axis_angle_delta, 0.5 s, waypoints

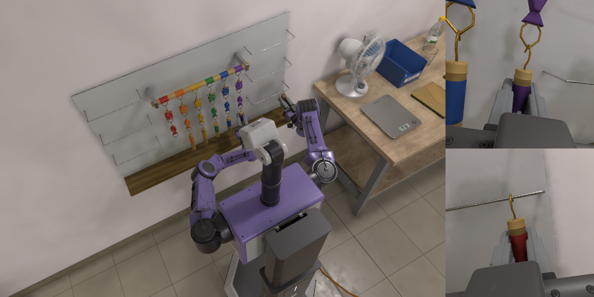R 637 -468 145, 96 4 26, 4 -100 0, 21. L 622 -200 181, 92 -30 26, -31 -95 0, 21. Base. Camera -372 308 1445, 55 -21 -81, -47 -88 -9

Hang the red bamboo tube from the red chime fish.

right position: -0.3 0.1 0.8; rotation: -0.18 0.93 -0.32 0.2; gripper: 1.6
left position: 0.0 0.0 0.0; gripper: 5.1
